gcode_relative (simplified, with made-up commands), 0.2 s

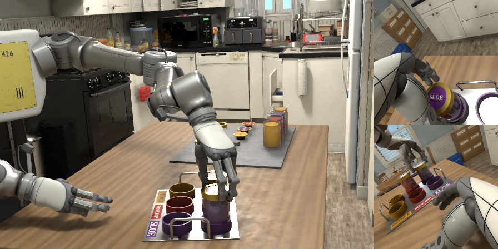R 624 98 45, -12 88 -47, 99 13 0, 76, tips 11 5 133, 25 97 135, 7 97 135, -11 44 71. L 869 282 96, 0 -1 -100, -100 6 0, 73, tips 11 -6 133, 26 -95 136, 7 -96 136, -11 -45 66. Base. Camera 1614 -246 484, -82 51 -25, 54 84 -6

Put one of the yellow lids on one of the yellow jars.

T1 G91 G1 X0.0 Y0.0 Z0.0 A0.0 B0.0 C0.0 S75.1
T2 G91 G1 X-0.1 Y-0.6 Z18.5 A0.0 B0.1 C0.5 S70.9
T2 M100 (thumb) 0.4 -1.0 0.3
T2 M100 (middle) 0.0 1.3 -0.9
T2 M100 (ring) 0.0 1.1 2.7
